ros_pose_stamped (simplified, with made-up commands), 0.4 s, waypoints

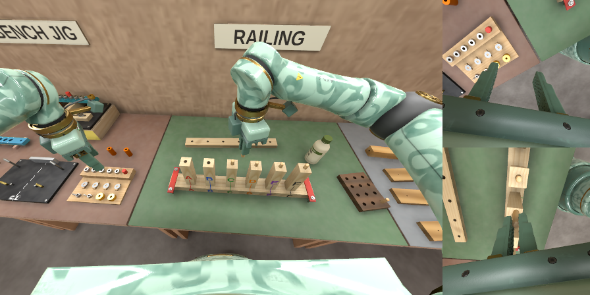R 389 -72 1080, -1 -1 -100, -97 -24 1, 9. L 378 352 1055, -1 1 -100, -78 -63 0, 53. Base. Head -1 52. Camera 125 -2 1417, 62 -1 -78, -2 -100 0
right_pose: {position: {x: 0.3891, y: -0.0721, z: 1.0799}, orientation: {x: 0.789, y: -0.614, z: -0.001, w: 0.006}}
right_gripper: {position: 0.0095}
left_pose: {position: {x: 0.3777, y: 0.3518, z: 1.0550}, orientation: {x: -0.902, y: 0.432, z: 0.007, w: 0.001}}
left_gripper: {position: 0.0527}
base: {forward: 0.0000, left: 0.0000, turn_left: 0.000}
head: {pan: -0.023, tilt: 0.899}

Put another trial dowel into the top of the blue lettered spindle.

right_pose: {position: {x: 0.3981, y: 0.0338, z: 1.0621}, orientation: {x: 0.792, y: -0.611, z: 0.000, w: 0.000}}
right_gripper: {position: 0.0000}
left_pose: {position: {x: 0.3777, y: 0.3519, z: 1.0550}, orientation: {x: -0.902, y: 0.432, z: 0.007, w: 0.000}}
left_gripper: {position: 0.0532}
base: {forward: -0.0001, left: 0.0001, turn_left: 0.000}
